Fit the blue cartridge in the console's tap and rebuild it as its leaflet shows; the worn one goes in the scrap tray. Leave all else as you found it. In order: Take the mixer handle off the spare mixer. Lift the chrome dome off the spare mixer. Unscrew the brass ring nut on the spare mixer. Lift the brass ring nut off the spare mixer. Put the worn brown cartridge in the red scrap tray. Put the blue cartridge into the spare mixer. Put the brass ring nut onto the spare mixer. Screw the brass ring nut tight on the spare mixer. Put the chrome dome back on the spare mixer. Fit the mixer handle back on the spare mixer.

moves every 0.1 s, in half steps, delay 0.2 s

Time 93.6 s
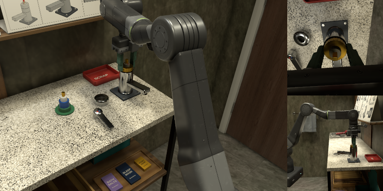C534 R494633494500600500559500581048e524562407

R504498497500384500500
R503498499501382498500
R503498499501382498500
R503498499500384500500
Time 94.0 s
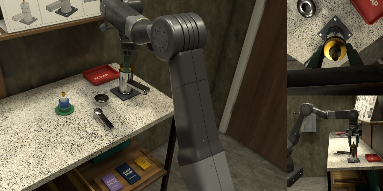C534 R494633494500600500474500596048e524562407

R503498499500384500500
R503498499502384501500
R503498499502384501500
R503498499502410501500
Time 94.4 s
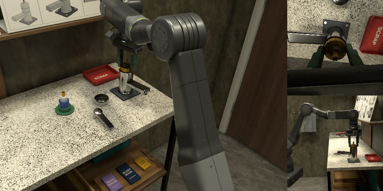C534 R494633494500600500408500540048e524562407

R501498498502456501500
hold
hold
R501498498500500500511
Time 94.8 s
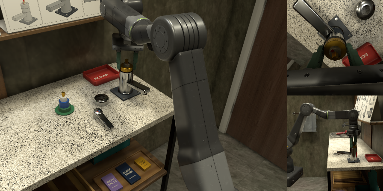C534 R494633494500600500401500489048e524562407

hold
hold
hold
hold
hold
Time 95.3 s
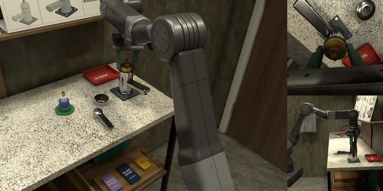C534 R494633494500600500401500489059e524562407

R500498500500508500500
R500498500500550500500
R501500498500592500500
R502500496500612500500
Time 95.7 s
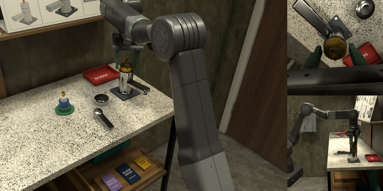C534 R494633494500600500400500505059e524562407

R501498498500616500500
R501498498500616500500
R501498498500614500500
R501498498500614500500
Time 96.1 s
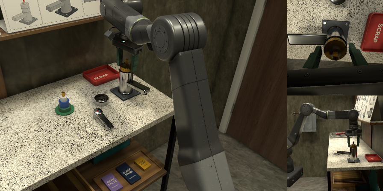C534 R494633494500600500439500579059e524562407

R501498498500616500500
R501500498500616500500
R501500498500614500500
R501498498500614500500
